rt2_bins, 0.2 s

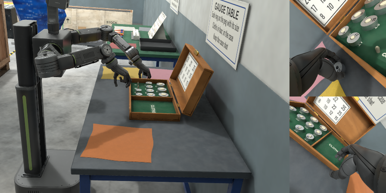R 461 -310 142, 0 0 -100, 100 0 0, 41, tips 12 13 105, 20 66 106, 6 66 106, -8 34 55, -18 33 50. L 608 140 13, 0 0 -100, -99 14 0, 26, tips 13 -20 104, 20 -57 105, 5 -60 105, -8 -34 50, -18 -33 46. Base. Camera 471 -1783 703, 7 92 -39, 100 -5 7

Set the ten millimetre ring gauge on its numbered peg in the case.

0 128 128 128 128 128 128 126 128 128 128 128 128 128 128 128 128 128 128 128 128 128 128 128 128 129 128 128 128 218 128 128 128 128 128 128 128 129 128 128 128 126 129 127 126 128 128 128
